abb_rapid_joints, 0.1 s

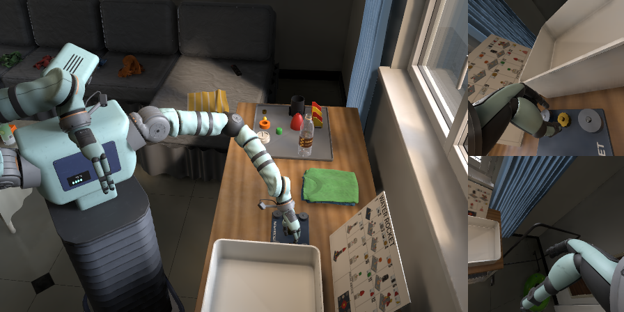R joints 148 48 -90 90 -103 105 -142, 406 -10 643, 0 0 -100, 100 0 0, 81, tips 13 -10 103, 18 89 104, 3 90 105. L joints 10 75 -30 79 86 -31 9, 434 554 72, -1 0 -100, -100 -3 1, 21, tips 13 -16 105, 12 -63 105, 6 -36 62. Torso joints 293. Base. Camera 1138 -107 1242, -66 40 -63, 53 85 -2
T_ROB_R: MoveAbsJ [148.4,48.5,-90.5,89.6,-103.0,104.9,-142.1], vmax, fine, tool0;
T_ROB_R: g_MoveTo 80.6;
T_ROB_R: Set_thumb [12.6,-10.4,103.3];
T_ROB_R: Set_index [17.8,89.0,104.3];
T_ROB_R: Set_middle [3.4,89.6,105.3];
T_ROB_L: MoveAbsJ [9.9,75.5,-30.2,78.5,86.4,-30.8,8.5], vmax, fine, tool0;
T_ROB_L: g_MoveTo 20.5;
T_ROB_L: Set_thumb [13.3,-16.2,104.6];
T_ROB_L: Set_index [12.2,-62.6,105.4];
T_ROB_L: Set_middle [5.5,-36.1,61.7];
Set_torso [293.2];
Set_base [0.0,0.0,0.0];

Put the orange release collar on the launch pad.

T_ROB_R: MoveAbsJ [148.4,48.5,-90.4,89.7,-103.0,104.9,-142.1], vmax, fine, tool0;
T_ROB_L: g_MoveTo 27.7;
T_ROB_L: Set_thumb [12.3,-10.2,105.7];
T_ROB_L: Set_index [13.2,-70.6,106.4];
T_ROB_L: Set_middle [4.6,-37.1,69.7];
